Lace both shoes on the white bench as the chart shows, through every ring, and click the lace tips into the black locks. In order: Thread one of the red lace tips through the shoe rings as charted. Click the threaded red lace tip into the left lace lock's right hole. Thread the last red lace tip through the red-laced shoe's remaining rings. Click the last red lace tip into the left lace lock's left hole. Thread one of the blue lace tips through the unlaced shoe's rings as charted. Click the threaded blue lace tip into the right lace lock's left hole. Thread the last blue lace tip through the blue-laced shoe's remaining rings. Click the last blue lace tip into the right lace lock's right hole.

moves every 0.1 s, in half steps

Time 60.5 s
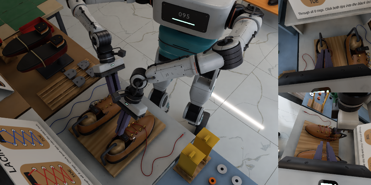C555 R464727395517579441435464433015e417672501 L466735362465587464429500570004e561654390

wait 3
L500496500
hold
hold
L500496500500500500540
hold
hold
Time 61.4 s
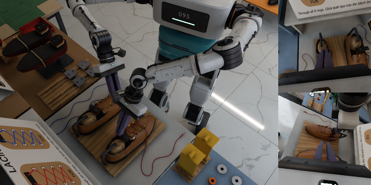C555 R464727395517579441435464433015e417672501 L466735362465587464429500570004e561654390

hold
hold
hold
L504494505
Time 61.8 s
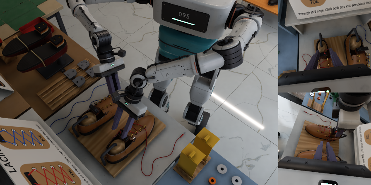C555 R464727395517579441435464433015e417672501 L466734362465587464429500570044e561654391

L509480511
L518462511e521466500
L526444506e533458498
L539446503502500499500e540462494
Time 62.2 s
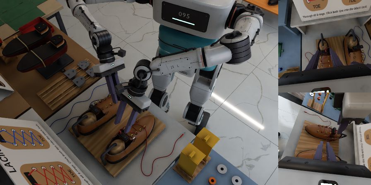C555 R464727395517579441435464433015e417672501 L470725364465586464429500570044e565648390

L554462498505500496500e549470489
L575488501517500483500e548488485
L601516510534500466500e532512482
L616536521544500456500e521526482
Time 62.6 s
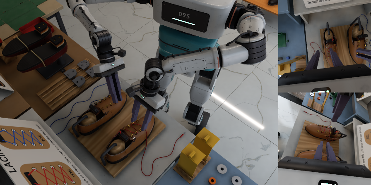C555 R464727395517579441435464433015e417672501 L486723364477594476429501570044e575645387

L621546527546500458500e520532480
L620550528535500467500e537526479
L611556528517500483500e564514479
L603564527505498493500
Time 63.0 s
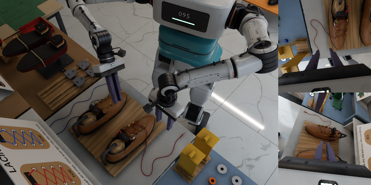C555 R464727395517579441435464433015e417672501 L515735371499600499429500570044e585650382

L596572525
L577576518502500499500
L548580509
L524578500e503532492
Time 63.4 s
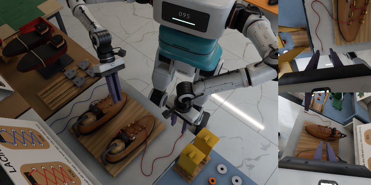C555 R464727395517579441435464433015e417672501 L529753374500600500428500570044e598655379

L510570496e489528494
L505552496
L503528497
L500510497
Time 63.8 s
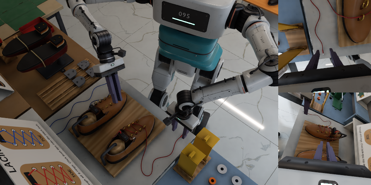C555 R464727395517579441435464433015e417672501 L530762373500600500428500570044e597660378

L499502498
hold
hold
L500514500
L499526498
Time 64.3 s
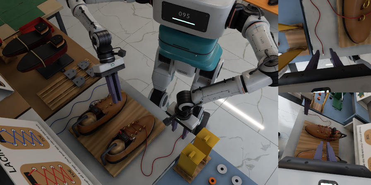C555 R464727395517579441435464433015e417672501 L530763373500600500428500570044e596661378

L499530498
L499526498
L500520500
L500514500
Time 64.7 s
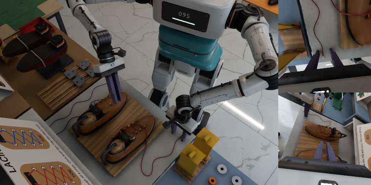C555 R464727395517579441435464433015e417672501 L530769373500600500428500570044e595665378

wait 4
L500502500500500500460
L500502500500500500460
L500502500500500500460
hold
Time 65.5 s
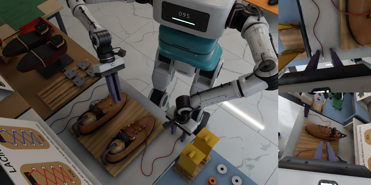C555 R464727395517579441435464433015e417672501 L530770373500600500428500570043e595665378

L500502500500500500460
L500502500500500500479
hold
hold
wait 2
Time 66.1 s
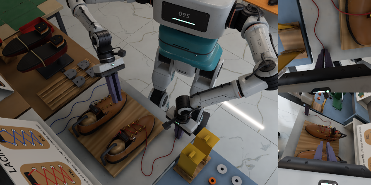C555 R464727395517579441435464433015e417672501 L530770373500600500428500570004e595665378

L492454509e501470504
L483410517e502446509
R503502500 L481420514500494500500
R504506499499500498500 L482456513501486502500
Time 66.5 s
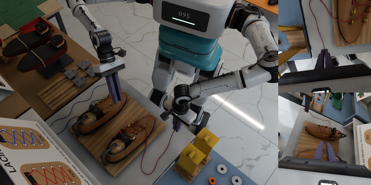C555 R464728395517579441435464433015e417672501 L526756376500600500426500567004e595657379

R509512495497500497500 L481474509500476506500
R512516495497498497500 L480476507499466508500
R516520497497498497500 L481478506498454510500
R516522494495498497500 L480480501498444513500e505476506
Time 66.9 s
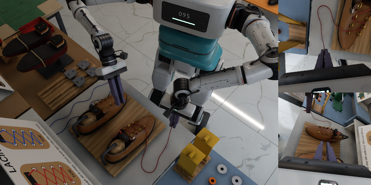C555 R467731394519577439435464433015e417674500 L522750377493600497409495542004e596654380

R519526494495496494500 L479482500496438514500
R520528493495496494500e500512497 L477482498496432517500
R520530493495498494500e502510493 L477486498496428517500
R520526493493498495500 L479488497496428517500
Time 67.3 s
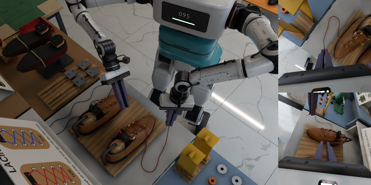C555 R471738392524574437435464433015e417677499 L517747377485598488402484491004e595649381

R520526493493498495500 L478488496495430515500
R520526493495498494500 L478490496495434515500
R518524493496498495500 L478492496495440515500e468480512
R515520495496498495500 L478494496493448514500
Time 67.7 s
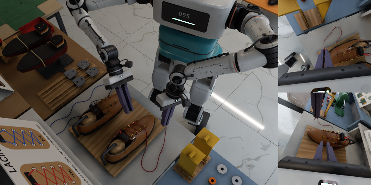C555 R476743391528570434434464434015e418681497 L512745376483595476419472448004e590645383

R513516497496498495500 L475494498491458511500
R509514498497498497500 L473496499491466508500e464506505
R506508498 L472496501491478505500e470518499
L470498502491488502500
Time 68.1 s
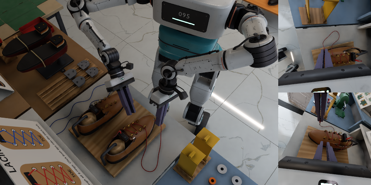C555 R478746390530568434434464434015e418684497 L506744376484593466434464434004e582645385

L461500504492492497500
L454500505491494492500
L453500507491496489500
L458500507492496491500
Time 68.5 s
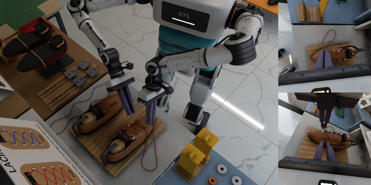C555 R477746390530569434434464434015e418684497 L498744377491591460435464433004e569647389

R502502499 L469500503495498494500
R502504496 L479502500
R506512489 L486506496
R508518482 L490510495
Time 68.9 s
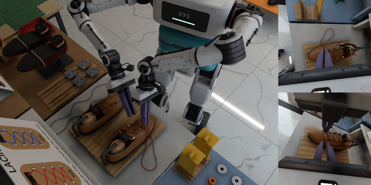C555 R478747388530569434434464433015e418684495 L492745377494590458434464434004e562650391

R510520481 L493512495
R508516482 L495510497499500498500
R505510490
hold
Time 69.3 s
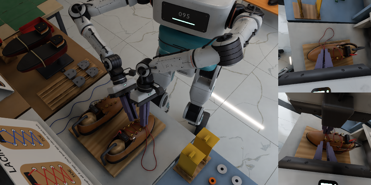C555 R480750385530569434434464433015e420687491 L491747377494590457434464434004e560651392

hold
R500498500
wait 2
L500502500
hold
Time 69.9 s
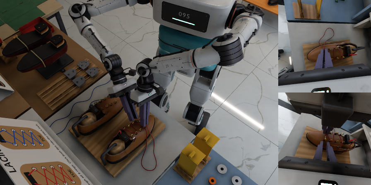C555 R480750385530568434434464434015e420687491 L491747377494590457434464434004e560651392

hold
hold
R502502499 L494502502503500503500
R503502495 L490504506504500505500
R503502495 L488506508504502505500
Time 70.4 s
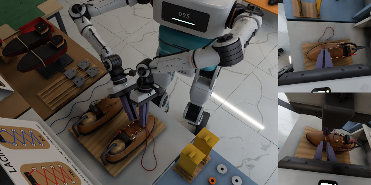C555 R480750385530568434434464434015e420687491 L490747377493591458435464433004e561652391

R502502496 L487506509505504506500e502500499
R503502497 L488506510508504506500
R503502497 L491504508505502506500
L494502505
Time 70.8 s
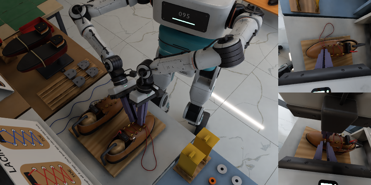C555 R481751384530568434434464434015e420687490 L488748379488592462435464433004e561653391

hold
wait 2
R500500500500500500485
hold
hold
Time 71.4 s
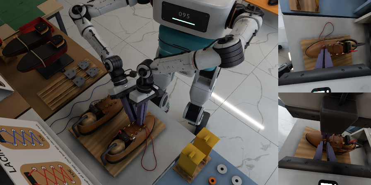C555 R481751384530568434434464434015e420687490 L487748379488592462435464433004e561653391

hold
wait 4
L500500500500500500514
L500500500500500500508
hold
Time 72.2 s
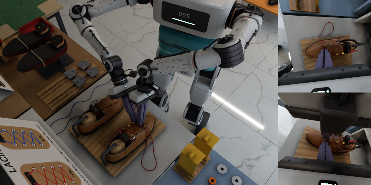C555 R481751384530568434434464434002e420687490 L487748379488592462435464433004e561653391

hold
hold
hold
R497500503 L501496502507504505500
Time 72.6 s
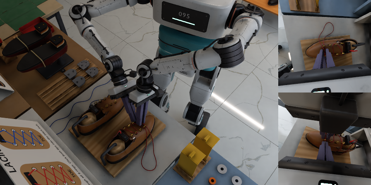C555 R481751384530568434434464434002e420687490 L487748379488592462435464433012e561653391

R491500508504502505500 L503488503515508514500
R488500513509504511500 L504484505521510521500
R486498517513508515500 L499486508524512524500
R484496519517510517500 L489490515524514524500
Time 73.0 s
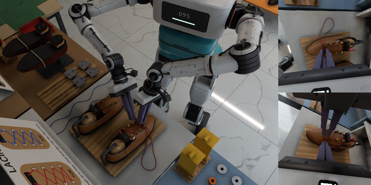C555 R478751387523574437434464434002e420686489 L487745381472593477435464433012e575654384

R483492520520510520500 L478492524524514524500
R484490522521512521500 L472498529524514524500e542532482
R487486519521512521500 L471502528524514524500e534542484
R492488515516508515500 L475508519522512523500e532550485
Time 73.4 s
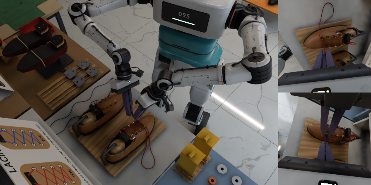C555 R475748391506585448434464434002e422680482 L482745387454589498434464434012e584661380

R494496508507502505500 L482514507520510520500e529552488
R494502505499498498500 L487518501517508517500e525546492
R495504504496498495500 L490518501514508517500e523550493
R497502503496498495500 L493514501510506512500
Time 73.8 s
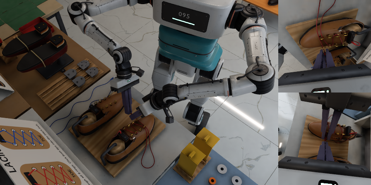C555 R473748393505586449434464434002e422679483 L479748388443581513434464433012e590672378

hold
L500502500
hold
hold
L500500500500500500488
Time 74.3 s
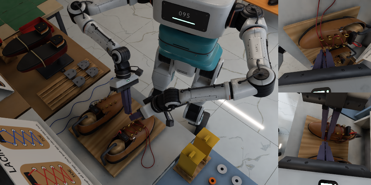C555 R473748393506585448435464433002e421679484 L478749388441579516434464433012e590675377

hold
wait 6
R500500500500500500515
R500500500500500500513
hold
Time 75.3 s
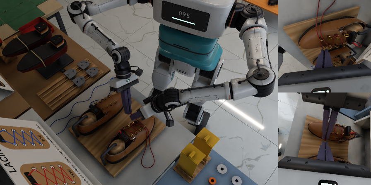C555 R473748393506585448434464434002e421679484 L478749388441579516434464433004e590675377

hold
hold
hold
R500496503505504506500 L503496500499498498500
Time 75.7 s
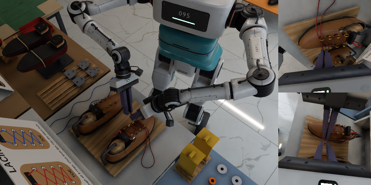C555 R473748393506585448434464433015e421679484 L478749388441579516435464433004e590675378

R498488510515508514500 L508488501497498497500
R498480513521512521500 L513482499496498495500
R497478515524512524500 L511480498495498494500
R498480510520510520500 L512484495495498494500
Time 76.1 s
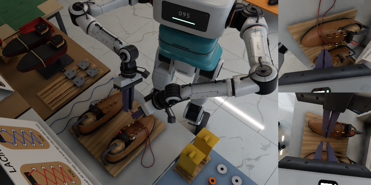C555 R473745395490591461435464433015e426674473 L480746387443581512435464433004e591670377

R499484498512508514500 L512488490
R508488482507504508500 L516492476500500500500
R517492464 L523492459501500502500
R523494451501500502500e536490456 L529494448503500503500
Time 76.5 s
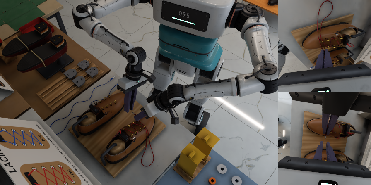C555 R474742392482593467434464434015e432671465 L484743382444582511435464433004e595670377

R528494444501500502500 L532496443503502503500e533518498
R529494445503502503500 L529496445504502505500e528518499
R527496455503502503500 L522498452504502505500e520518499
R522500468508504509500 L517508462509506508500e517532501
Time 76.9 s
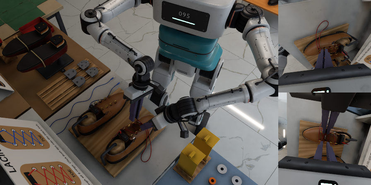C555 R481741380480593470434465433015e442669454 L491743370442580514435464433004e602674377

R517500477516510518500 L509514471517510517500
R515500484521512524500 L507524478522512523500
R512498490524512524500 L504530483524512524500
R506500492517510520500 L496530490517508520500
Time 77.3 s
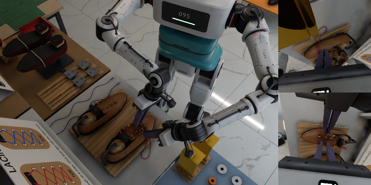C555 R484741376464592487434465433015e460669442 L492747365433567532434465433004e603688378

R503508492 L492526497506504510500
R502512493 L492518499
R499506496500500500500 L494508500500500500500
hold
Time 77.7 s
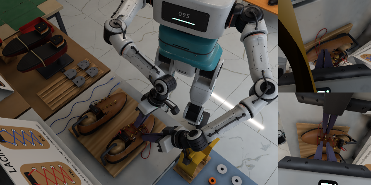C555 R484742375460591491434464434015e465670439 L491751365430562535435464433004e600694379

L502500499
hold
R499504498 L498498501
R500508497 L495496507
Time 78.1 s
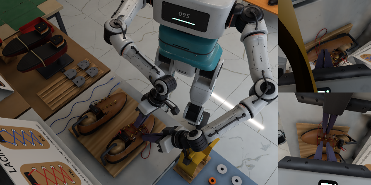C555 R484742375460591491434464433015e466670439 L491751365430562535435464433004e600693379

R499510496 L492496509
R499510496 L492494509
R499510496 L492494512
R500508497 L494494511
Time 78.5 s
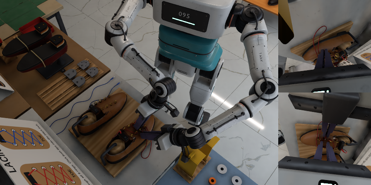C555 R484745374460591491435464433015e466671439 L489750367430562535435464433004e600693379

R500506497 L495496507
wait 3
R500500500500500500485
hold
hold
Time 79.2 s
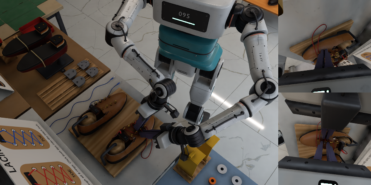C555 R484745373460591491435464433015e467672439 L488750368430562535435464433004e600693379

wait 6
L500500500500500500514
L500500500500500500508
hold
hold
hold
hold
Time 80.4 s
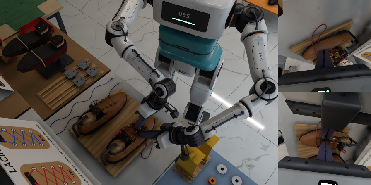C555 R484746373460591491435464433002e467672439 L488749368430562535435464433004e600693379

hold
hold
hold
hold
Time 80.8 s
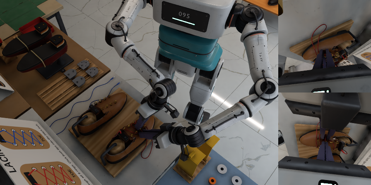C555 R484745373460591491435464433002e467672439 L488750368430562535435464433012e600693379

R498498504 L503494500501502502500
R494494511501502502500 L507486499504502505500
R488490516503502503500 L507480502504502505500
R487490519504502505500 L504480510503502503500
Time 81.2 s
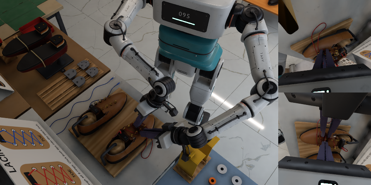C555 R483744375458591492434464434002e465671439 L490747368429560537435464433012e602693379

R487488519500500500500 L494478518499500498500
R489488518492496491500 L486478523492496491500
R488488516487492485500 L483482526487492485500e496448490
R490488516484490482500 L483486526483490483500e488440489
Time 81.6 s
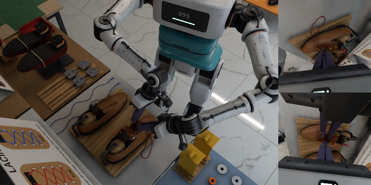C555 R480742379463592486435464434002e455669444 L487743373432566532434465433012e602686378

R496490511486492483500e439490540 L484492519483490483500e485442492
R497496505488494486500 L491498511484492485500
R497498503491494489500 L495502504485492486500
R497500503492496491500 L497504500487492485500
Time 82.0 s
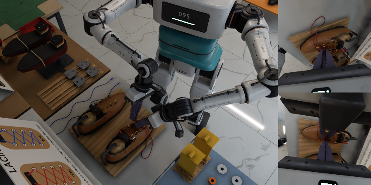C555 R479740381475593474435464433002e444668452 L485742375440578517435464433012e599675377

R498500501495496494500 L497502500490494488500
R500500500497498497500
hold
hold
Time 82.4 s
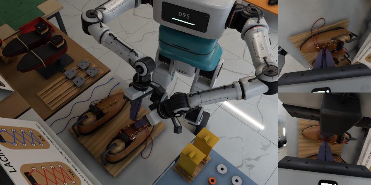C555 R479740381478593472434464433002e442669454 L485742375442581513435464433012e596671377

hold
hold
L500500500500500500488
hold
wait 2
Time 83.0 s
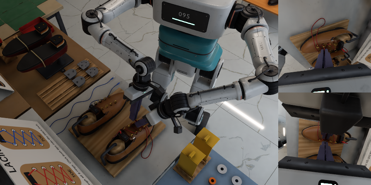C555 R479740381478593472434464434002e442669454 L485742375442581513435464433005e596671377

hold
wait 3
R500500500500500500514
R500500500500500500513
hold
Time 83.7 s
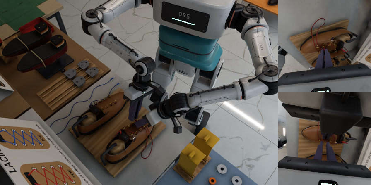C555 R479740381478593472434464434016e442669454 L485742375442581513435464433004e596671377

hold
R495500507
R483500517
R477500520497498497500 L498500501499500498500
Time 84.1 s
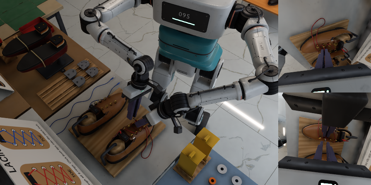C555 R477740384478593472434464433015e440669455 L485742375442581513435464433004e596671377

R482502510495496494500 L499500498496498495500
R489502502489496491500 L499498496492496491500
R492502497485492486500 L499496493488494489500
R492502494481490482500 L498496491485492486500
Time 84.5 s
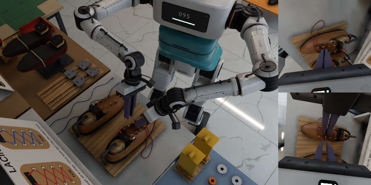C555 R474741384488592462435464434015e433671463 L484742374448585505435464434004e593667378

R492500491478488477500 L496494490484490482500
R495500488476486476500 L498494489483490480500
R495502488475486474500 L499494487480490480500
R495502488478486474500 L498492486480488480500e447456522
